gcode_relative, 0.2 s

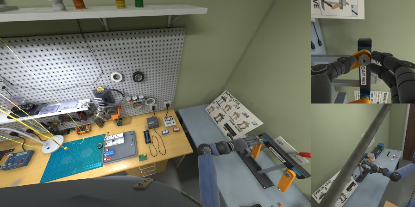R 615 -513 273, 48 -87 -6, -4 -8 100, 30, tips 0 -27 177, 15 26 178, -15 25 178. Base. Camera 129 21 959, 65 22 -73, 32 -95 0

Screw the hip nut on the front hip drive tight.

G91 G1 X-0.3 Y-0.4 Z0.7 A-10.4 B17.8 C-0.7 S30.0
